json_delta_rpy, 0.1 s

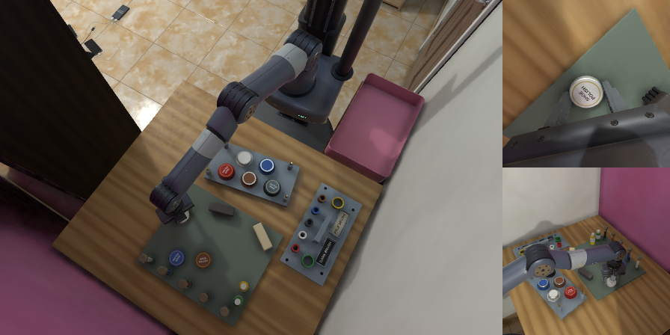R 725 -141 22, 1 0 -100, -87 49 -1, 56. Base. Camera 824 168 1116, -31 -14 -94, -44 90 1

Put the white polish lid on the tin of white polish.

{"arm": {"position": {"x": 0.0, "y": 0.0, "z": 1.9}, "grip": 0.41}}
